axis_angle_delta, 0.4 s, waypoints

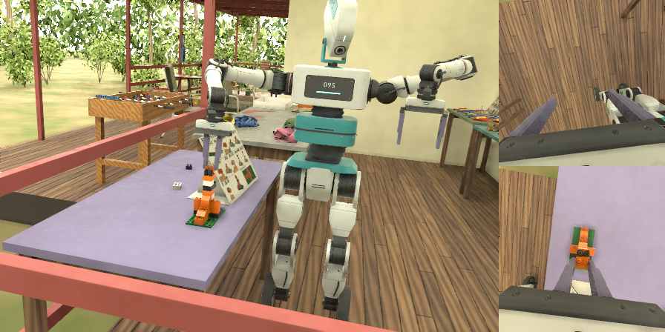R 559 -373 195, 12 -1 -99, 1 -100 1, 30. L 329 362 326, 0 0 -100, 0 -100 0, 128. Base. Camera 1999 101 618, -94 -21 -26, -24 97 7

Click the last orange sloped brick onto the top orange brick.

right position: 0.1 0.0 -0.6; rotation: -0.09 -0.98 -0.19 0.1; gripper: 2.1
left position: 0.0 0.0 0.0
